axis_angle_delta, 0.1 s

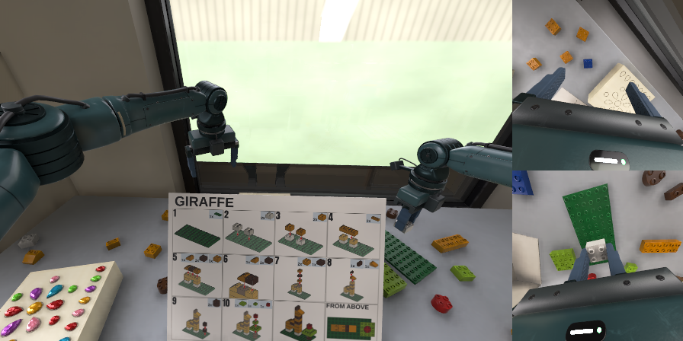R 542 -379 845, 0 -1 -100, 50 -87 1, 30. L 637 149 950, 19 10 -98, 50 -87 1, 110. Base. Camera 119 4 1255, 85 4 -52, 4 -100 0

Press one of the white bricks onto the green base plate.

right position: 0.0 0.0 0.0; gripper: 0.0
left position: 0.0 0.0 0.0; rotation: -0.28 -0.92 -0.26 0.1
base: 0.2 0.7 0.0
